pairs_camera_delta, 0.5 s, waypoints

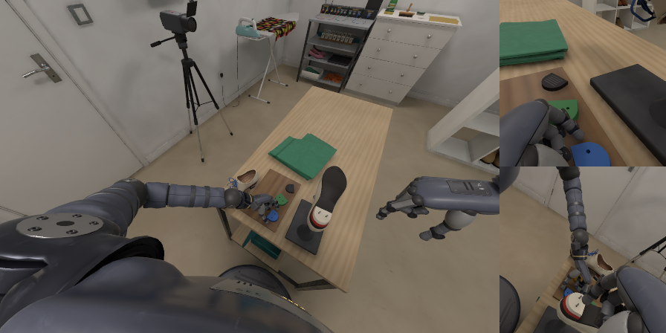R 318 120 343, -10 72 69, -86 -41 30, 44, tips 15 6 125, 15 87 126, 6 44 74, -10 40 66, -22 39 60. L 97 209 727, 45 80 41, -65 60 -46, 39, tips 15 -10 125, 15 -84 125, 6 -43 74, -10 -40 66, -22 -39 59. Camera 727, 0 -61 -79

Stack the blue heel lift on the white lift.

R: position x=+0 y=+0 z=+0 grip=-1 thumb thumb_x=+0 thumb_y=+0 thumb_z=+0 index index_x=+0 index_y=+0 index_z=+0 middle middle_x=+0 middle_y=+0 middle_z=+0 ring ring_x=+0 ring_y=+0 ring_z=+0 little little_x=+0 little_y=+0 little_z=+0 | L: position x=+0 y=+1 z=+0 rotation rx=+0.0 ry=+0.0 rz=+0.0 grip=-19 thumb thumb_x=-1 thumb_y=-4 thumb_z=+0 index index_x=+0 index_y=+8 index_z=+0 middle middle_x=+0 middle_y=+0 middle_z=-1 ring ring_x=+0 ring_y=+0 ring_z=+0 little little_x=+0 little_y=+0 little_z=+0
